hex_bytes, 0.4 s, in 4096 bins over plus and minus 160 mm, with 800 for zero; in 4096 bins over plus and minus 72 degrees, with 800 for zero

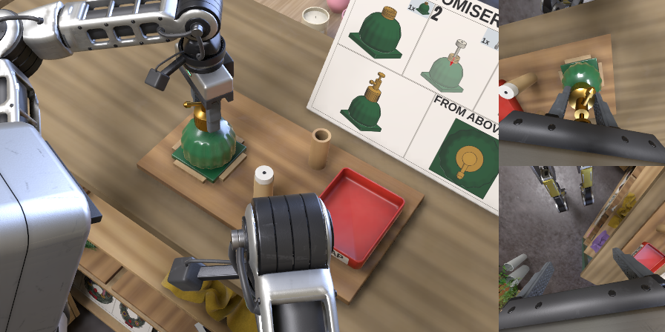R 34 622 253, 0 100 0, -16 0 99, 110. L -62 762 698, 0 100 0, -47 0 88, 42. Camera 883, 1 79 61, 100 -1 0

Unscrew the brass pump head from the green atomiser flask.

8008008008008008000008008008008007FF5DCB65
